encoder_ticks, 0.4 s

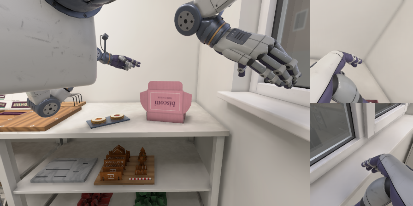R joints 127 61 -138 143 64 -115 -154, 392 -395 284, 58 -31 -75, -47 -88 0, 96, tips 15 -12 123, 21 106 124, 4 106 125, -13 107 122, -28 104 102. L joints 12 25 4 126 40 -60 68, 568 208 314, 48 -79 -38, -87 -48 -8, 96, tips 15 12 123, 24 -105 125, 6 -106 125, -10 -40 67, -21 -39 61. Torso joints 797. Base. Camera -64 -407 305, 77 59 -24, 60 -80 -1
3497,2747,477,3674,2772,738,293,96,15,-12,123,21,106,124,4,106,125,-13,107,122,-28,104,102,2181,2336,2099,3483,2501,1361,2826,96,15,12,123,24,-105,125,6,-106,125,-10,-40,67,-21,-39,61,797,0,0,2048

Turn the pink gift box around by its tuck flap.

3497,2750,475,3674,2770,738,291,96,15,-12,123,21,106,124,4,106,125,-13,107,122,-28,104,102,2235,2457,2039,3374,2803,1450,2518,87,15,6,124,24,-101,125,6,-102,126,-10,-41,66,-21,-38,60,797,0,0,2048
